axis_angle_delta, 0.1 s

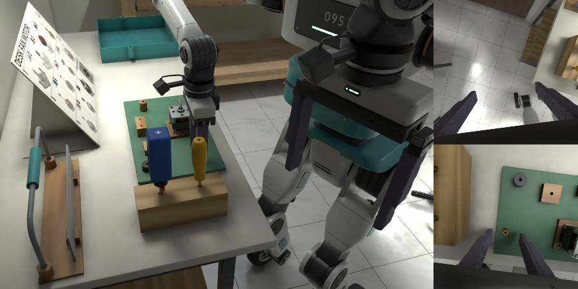R 401 -141 57, 0 -1 -100, -45 -89 0, 59. L 505 270 302, 0 0 -100, 0 -100 0, 128. Base. Camera 875 441 652, -54 -59 -61, -75 66 3

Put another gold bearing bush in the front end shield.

right position: 0.0 0.0 -0.6; gripper: 2.8
left position: 0.0 0.0 0.0
base: 0.0 0.0 0.0
